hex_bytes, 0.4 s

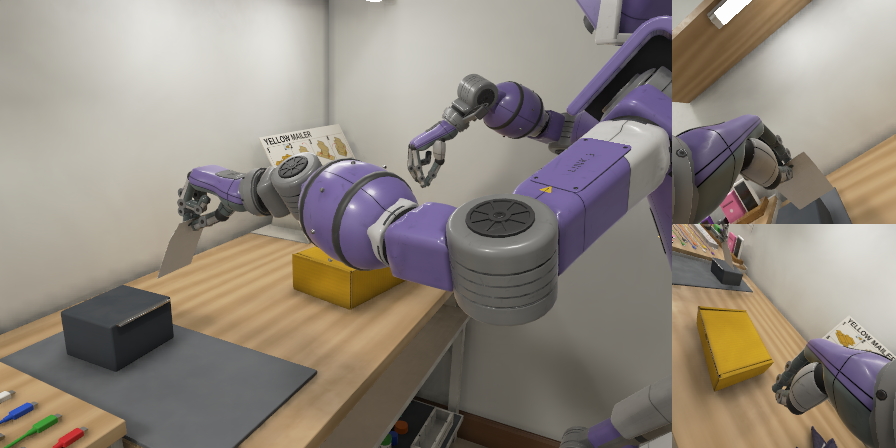R 204 242 1173, 0 100 0, -100 0 9, 0, tips 16 43 122, 25 51 126, 5 50 125, -10 41 60. L -215 223 774, -58 75 31, 66 66 -35, 0, tips 15 -42 123, 23 -53 125, 7 -53 124, -10 -42 56. Base. Camera 1214, 0 28 96, 100 0 0

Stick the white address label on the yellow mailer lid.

800800800800800800FFF8008008008008008008067F27F7800800800BEF99E64173680D818FE9800800800800800800800800800800800800800800800
